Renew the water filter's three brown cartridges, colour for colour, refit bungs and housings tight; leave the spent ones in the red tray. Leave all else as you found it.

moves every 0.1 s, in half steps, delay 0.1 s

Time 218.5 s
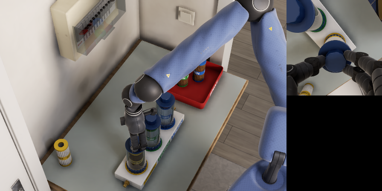C550 R483842483500600500538500408032t500472676i515528678m485527678e578717526

R498496492502398500500e505474468
R498498492500398500500e507476468
R498496492500396500500e507476468
R500496492500396500500e507476468
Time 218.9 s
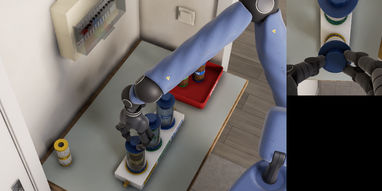C550 R482842483500600500590500457032t500472676i515528678m485527678e580712519

R500498492502398500500e507476466
R502498492502398500500e507478466
R502496492500398500500e507478466
R502498494500398500500e507478466
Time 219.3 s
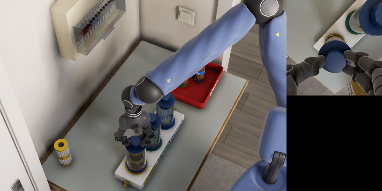C550 R483842483500600501595500530032t500472676i515528678m485527678e581706511

R502498494500398500500
R504496494502396500500
R504498496502398500500e505480460
R504498496500398500500
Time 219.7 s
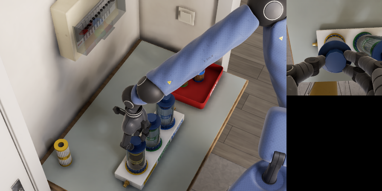C550 R483842482500600501550500587032t500473676i515528678m485527678e582702503

R502498498500398498500e503482458
R502498498500400498500
R502498498502430500500
Rt500524490i500479493
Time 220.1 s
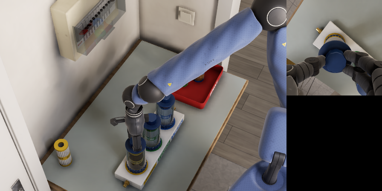C550 R483842482500600500481500598032t500473676i515528678m485527678e583698494

R500498498500494500500t500523491i500480494m500483495
Rt500518494i500485495m500487496
Rt500517494
Rt500515495i500487496m500489497
R500498498500502500500t500506498i500494499m500495499
R500498498500504500500t500499500i500501500m500501500e496506520
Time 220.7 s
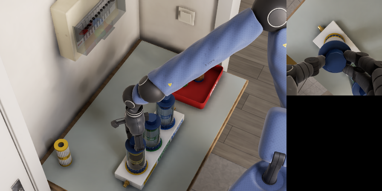C550 R483842482500600500475500597033t500472676i515528678m485527678e583697493

Rt500498500i500502500m500502500e497510528
R500498496500506500500t500498500i500503500m500503500e497512530
R500498496500538500500t500497500i500504500m500504500e497516534
R498498496500576500500t500495500i500505500m500505500
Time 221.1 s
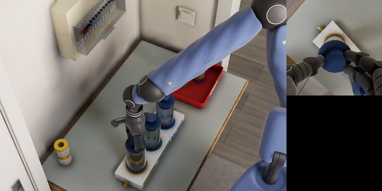C550 R483842482500600500478500597038t500469676i515530678m485529678e583699497

R498498496500598500500t500496500i500503500
R498498496500604500500m500502500
R498498496500604500500e491522538
R496498496500604500500
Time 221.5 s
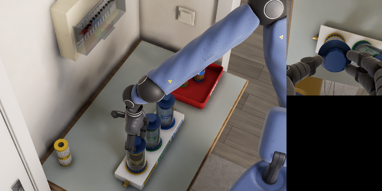C550 R483842482500600500540500592046t500465676i515534678m485534678e582703507

R496498496500606500500
R498500496500606500500e491528538
R500500498500604500500
R498498498500604500500
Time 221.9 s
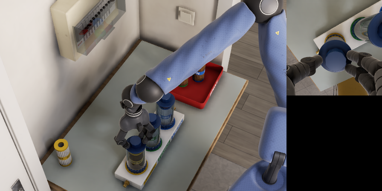C550 R483842482500600500592500538047t500465676i515534678m485534678e581708515

R498498498500606500500e489526534
R498498500500606500500
R498498498500604500500
R500498498500602500500e491526528
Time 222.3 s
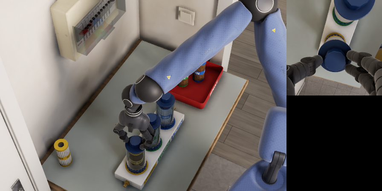C550 R482842483500600500593500464047t500465676i515534678m485534678e580714522

R500498498500600500500
R500498498500600500500
R500500498500602500500e489526528
R500500500500602500500
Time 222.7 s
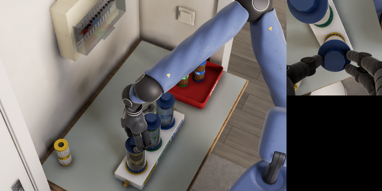C550 R483842483500600500545500411047t500465676i515534678m485534678e578719529

R502498498500600500500
R502498498500596500500e492526522
R502498498500592500500e496514512
R502498498500590500500e498506506
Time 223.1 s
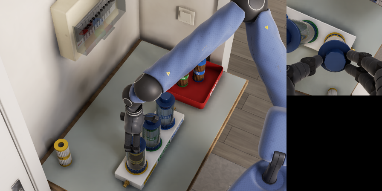C550 R483842483500600500474500403047t500465676i515534678m485534678e577724534

R502498496500594500500
R500498496500598500500e492522518
R500500496500600500500
R502500496500598500500e492524520
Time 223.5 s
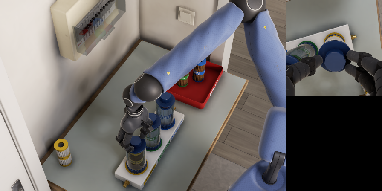C550 R483842483500600500419500441047t500465676i515534678m485534678e576727536

R502498496500568500500
R500498496500528500500
hold
R500498496500500500500
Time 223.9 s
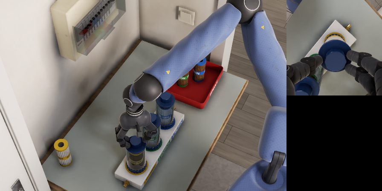C550 R484842483500600500401500486047t500465676i515534678m485534678e575730539

hold
Rt500502500i500497500m500498500
Rt500505500i500494500m500495500
hold
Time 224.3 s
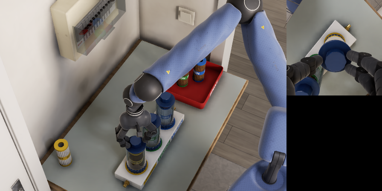C550 R484842483500600500401500486045t500466676i515533678m485533678e575730539

Rt500505500i500494500m500495500
Rt500505500i500499500m500495500
Rt500501500m500499500
Rt500509497i500491497m500493498
Rt500519493i500483494m500486495
R498500496500498500500t500521492i500481494m500483494
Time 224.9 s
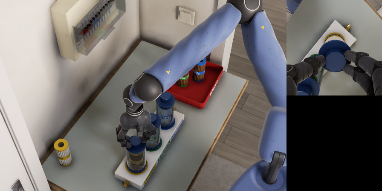C550 R484842483500600500401500486034t500471676i515529678m485528678e575730539

R498498498500468500500t500521493m500483495
R498498498502428500500t500521492e508484488
R498498498502404500500
R498498498500400500500t500524491i500480494m500482494e510476480
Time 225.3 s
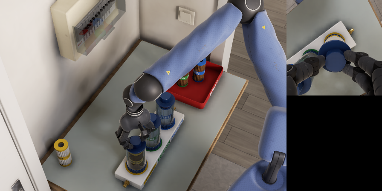C550 R483842483500600501411500454032t500472676i515527678m485527677e575729538

R496498498500400500500t500528488i500476492m500478492
R496498496502398500500t500529487m500478492
R496498496502398500500t500529488e506476476
R496498496502400498500
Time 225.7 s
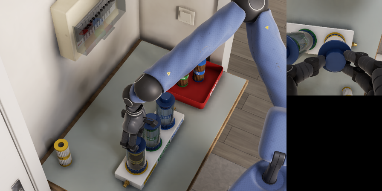C550 R483842483500600500465500406032t500472676i515527678m485526677e577724533

R498498496502400498500e505474474
R498498494500400500500
R498498494500400500500e507476474
R498498494502398500500t500528488i500477492m500480493
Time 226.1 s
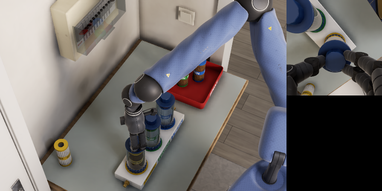C550 R483842483500600500536500407032t500472676i515527678m485526677e578718528

R498498492502396500500e505474466
R498498494502394500500e507474468
R500498494500394500500
R500498494500394500500e507476468
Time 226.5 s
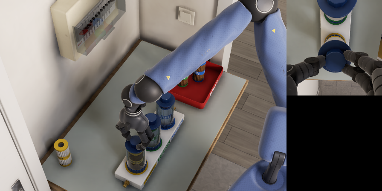C550 R482842483500600500590500456032t500472676i515527678m485526677e580713520

R500498494500394500500
R502498492502394500500
R502498494502394500500e507476464
R502498494500394500500
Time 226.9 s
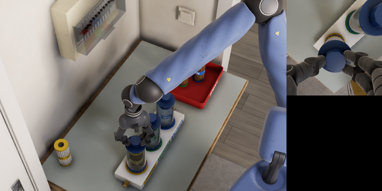C550 R483841482500600500595499531032t500473676i515527678m485526677e581707513

R502498494500396500500e509478462
R502498496500396500500
R502498496502394500500
R502498496500394500500e503478460
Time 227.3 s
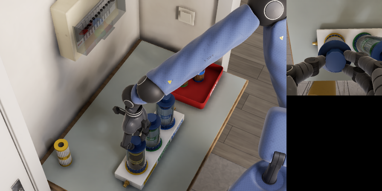C550 R483841482500600500547500588032t500473676i515527678m485527677e582702504

R502498498500394500500
R502498498500404500500
R502498498500442500500m500478493
R500498498500478500500
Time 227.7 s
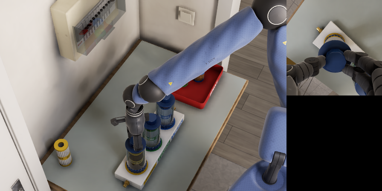C550 R484841482500600500479500598032t500473676i515527678m485527677e583698496

hold
Rt500525490i500478493m500480494
R500498496500502500500t500517494i500486496m500487496
Rt500505499i500496499m500496499e496506510
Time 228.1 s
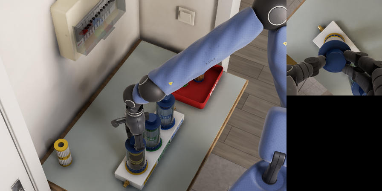C550 R484841482500600500475500597032t500473676i515527678m485527677e584697495

R500498498500504500500t500499500i500501500m500501500e496510520
R500498498500506500500t500498500i500502500m500502500e497514528
R500498496500514500500t500497500i500503500m500503500e495516532
R500498496500548500500t500496500i500504500m500504500
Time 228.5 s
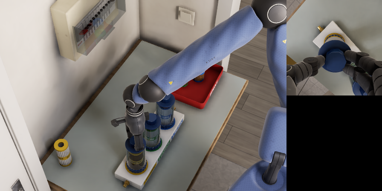C550 R484841482500600500478500598037t500470676i515530678m485529678e584699498

R498498496500584500500t500495500i500505500m500505500
R496500496500602500500m500503500
R496500496500604500500i500502500m500502500e491524538
R498498496500604500500
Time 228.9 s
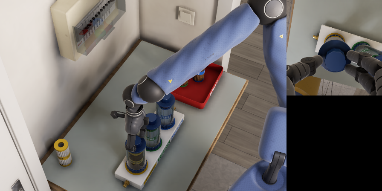C550 R483841482500600500536500593046t500465676i515535678m485533678e583703506

R498498496500606500500i500499500
R498498496500606502500e491526540
R498500498500604500500
R498498498500604500500e489524532
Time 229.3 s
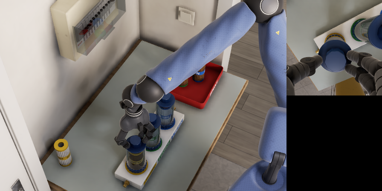C550 R483841482500600500591500542047t500465676i515534678m485534678e581708515

R498498498500606500500
R498498500500606500500e491526534
R498498500500606500500
R498498500500604500500
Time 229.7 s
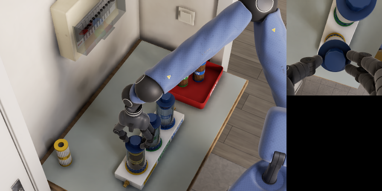C550 R483841483500600500595500468047t500465676i515534678m485534678e580713522

R500500498500602500500e491528530
R500500498500600500500
R500498496500600500500e493526526
R500498498500600500500
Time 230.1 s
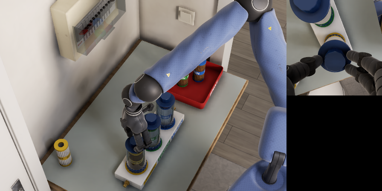C550 R483841483500600500548500412047t500465676i515534678m485534678e578719528

R502498498500600500500e493526526
R502498500500600500500
R502498498500596500500e496510512
R502500498500590500500e498506506
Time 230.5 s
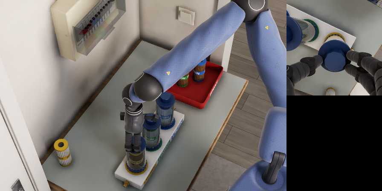C550 R483841483500600500478500403047t500465676i515534678m485534678e577724534

R502498496500590500500
R502500496500596500500e492526522
R500498496500600502500
R500498496500600500500e490524520
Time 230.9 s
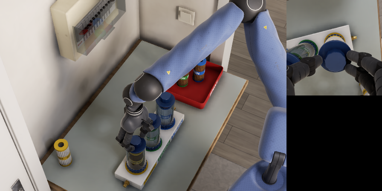C550 R483841483500600500421500438047t500465676i515534678m485534678e576727536

R502498496500590500500
R500500496500556500500
hold
hold
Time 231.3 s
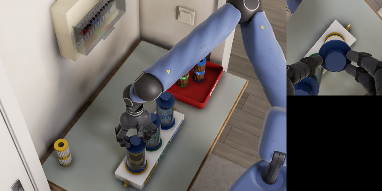C550 R483841483500600500401500486047t500465676i515534678m485534678e575731540

R500498496500500500500i500499500
Rt500508501i500495500m500491501
R498500498t500510501m500490501
Rt500504500i500495500m500495500
Rt500501500i500495500
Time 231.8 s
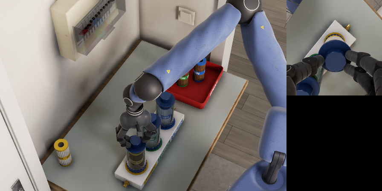C550 R483841483500600500401500486037t500470677i515531678m485528679e574731540

Rt500502499i500499500m500497499
Rt500513497i500493498m500490498
Rt500521493i500488496m500484495
R500498496500492500500t500522492i500486495m500484495
R498498496500460500500t500520493e504490492
R498498498502424500500t500518493i500487496
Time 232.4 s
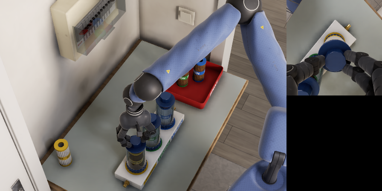C550 R483841483500600500401500484032t500472677i515528678m485526678e574731540

R496496496502404500500t500519493e508476480
R496498496500398498500t500521493i500485496m500483495
R496498496500398498500t500523491i500484495m500482494e508476480
R496498496502398500500
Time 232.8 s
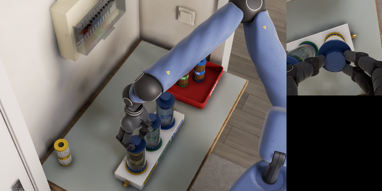C550 R483841483500600500429500429032t500472677i515528678m485526678e576727536

R498498496502400500500
R498496496500400500500t500523492e508476478
R496496496500400500500
R498498494502400500500
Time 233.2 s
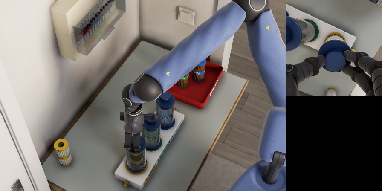C550 R483841483500600500495500400032t500472677i515527678m485526678e577722531

R498498494502398500500e505476470
R498498494502396500500
R498498494502396500500e507474468
R498498494502396500500
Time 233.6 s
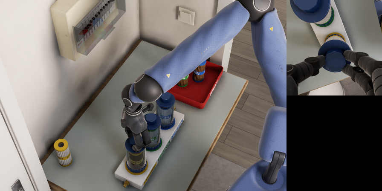C550 R482841483500600500563500423032t500472677i515527678m485526678e579716525

R498498494502396500500t500522492i500485496m500483495e505474466
R500498494500394500500
R500498494500394500500e507474464
R500498496502394500500
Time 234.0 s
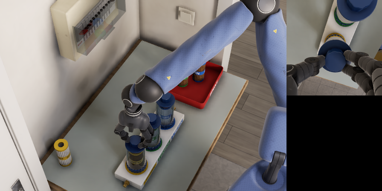C550 R482841482500600500599500487032t500472677i515528678m485526678e580710518

R500498494502394500500
R500498496502394500500
R500498498500394500500t500520493i500485495m500483495e509478464
R502498498500396500500t500519493m500484495
